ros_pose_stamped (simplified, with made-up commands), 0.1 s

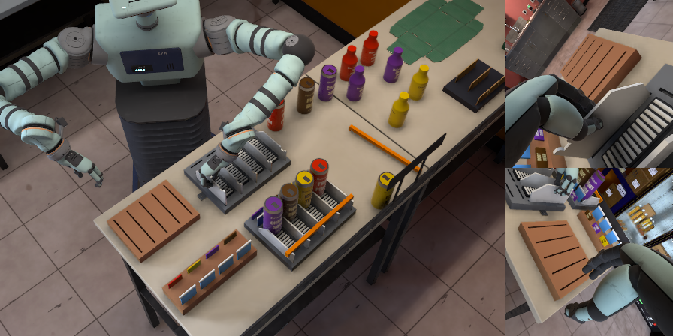R 552 -178 183, 0 0 -100, 52 85 0, 46, tips 13 10 104, 20 68 105, 5 69 105. L 532 155 86, 0 0 -100, -50 87 0, 0, tips 13 -33 103, 18 -46 104, 4 -44 103. Base. Camera 1469 182 1511, -56 6 -82, 10 99 0
right_pose: {position: {x: 0.5516, y: -0.1780, z: 0.1827}, orientation: {x: -0.270, y: -0.963, z: -0.001, w: 0.002}}
right_gripper: {position: 0.0464}
right_thumb: {thumb_x: 0.0125, thumb_y: 0.0097, thumb_z: 0.1045}
right_index: {index_x: 0.0197, index_y: 0.0683, index_z: 0.1051}
right_middle: {middle_x: 0.0054, middle_y: 0.0692, middle_z: 0.1049}
left_pose: {position: {x: 0.5318, y: 0.1550, z: 0.0863}, orientation: {x: -0.260, y: 0.966, z: 0.002, w: 0.001}}
left_gripper: {position: 0.0000}
left_thumb: {thumb_x: 0.0134, thumb_y: -0.0333, thumb_z: 0.1035}
left_index: {index_x: 0.0184, index_y: -0.0456, index_z: 0.1044}
left_middle: {middle_x: 0.0039, middle_y: -0.0441, middle_z: 0.1026}
base: {forward: 0.0000, left: 0.0000, turn_left: 0.000}

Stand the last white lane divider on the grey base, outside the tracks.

right_pose: {position: {x: 0.5515, y: -0.1780, z: 0.1826}, orientation: {x: -0.270, y: -0.963, z: -0.002, w: 0.002}}
right_gripper: {position: 0.0466}
right_thumb: {thumb_x: 0.0121, thumb_y: 0.0094, thumb_z: 0.1045}
right_index: {index_x: 0.0197, index_y: 0.0681, index_z: 0.1051}
right_middle: {middle_x: 0.0053, middle_y: 0.0697, middle_z: 0.1049}
left_pose: {position: {x: 0.5295, y: 0.1539, z: 0.0820}, orientation: {x: -0.260, y: 0.966, z: -0.002, w: -0.012}}
left_gripper: {position: 0.0003}
left_thumb: {thumb_x: 0.0139, thumb_y: -0.0479, thumb_z: 0.0982}
left_index: {index_x: 0.0178, index_y: -0.0401, index_z: 0.1023}
left_middle: {middle_x: 0.0041, middle_y: -0.0378, middle_z: 0.0993}
